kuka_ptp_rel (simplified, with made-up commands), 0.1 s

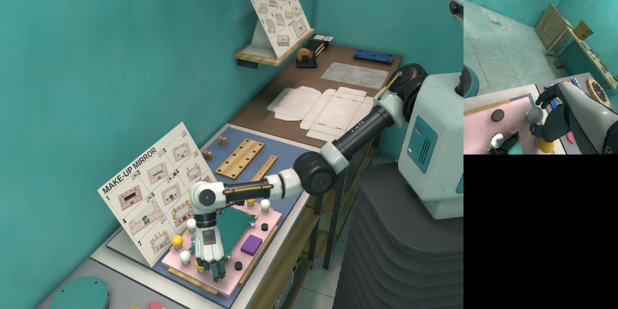R joints 45 -8 48 31 -91 -86, 555 -47 92, 0 0 -100, -4 100 0, 37, tips 16 19 124, 24 71 126, 7 71 126, -10 43 56, -22 42 51. Torso joints 455. Base. Camera 574 660 1024, -8 -80 -60, -99 13 -3

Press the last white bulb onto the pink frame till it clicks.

PTP_REL {A1 -0.14, A2 -0.07, A3 1.24, A4 -0.04, A5 -0.93, A6 0.59}
GRIP(29.5)
SET_thumb({thumb_x -1.0, thumb_y 5.4, thumb_z 0.0})
SET_index({index_x 0.1, index_y -10.2, index_z -0.9})
SET_middle({middle_x 0.0, middle_y -11.1, middle_z -0.9})
SET_ring({ring_x 1.0, ring_y -3.0, ring_z 7.0})
SET_little({little_x 1.0, little_y -3.0, little_z 6.0})
